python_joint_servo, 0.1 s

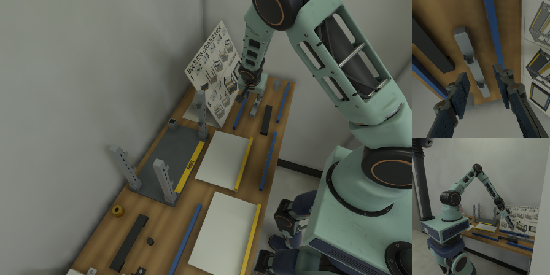R joints -1 46 -34 117 -22 8 82, 429 -344 903, 7 -51 -86, 99 13 0, 40. Torso joints 418. Base. Camera 216 395 1564, 33 -53 -79, -87 -50 -3
arm.servo_j([-0.009, 0.795, -0.600, 2.034, -0.381, 0.132, 1.433])
arm.gripper.move(0.040)
torso.move(0.418)
base.move(0.000, 0.000, 0.000)

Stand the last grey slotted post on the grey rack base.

arm.servo_j([0.080, 0.806, -0.577, 2.007, -0.396, 0.108, 1.389])
